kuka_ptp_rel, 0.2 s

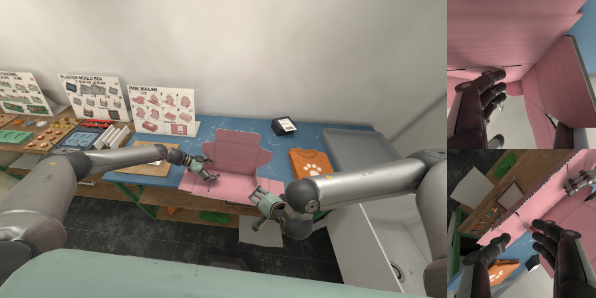R joints 78 38 -110 143 -75 -63 136, 389 -117 944, 55 18 -81, 46 75 48, 37, tips 0 -28 145, 23 27 147, 0 26 147, -23 26 146. L joints 63 44 -101 77 -19 33 -56, 563 93 861, 8 -85 -53, 99 -1 17, 52, tips 0 36 145, 23 -35 146, 0 -34 146, -23 -34 147. Torso joints 815. Base. Head 6 49. Camera 132 9 1538, 65 7 -76, 10 -99 0

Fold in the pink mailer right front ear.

R: PTP_REL {A1 0.06, A2 -0.13, A3 -0.01, A4 -0.02, A5 -0.17, A6 0.06, A7 0.24}
R: GRIP(36.5)
L: PTP_REL {A1 0.00, A2 0.00, A3 0.00, A4 -0.04, A5 0.00, A6 0.05, A7 0.00}
L: GRIP(48.9)
L: SET_index({index_x 0.0, index_y 0.7, index_z 1.6})
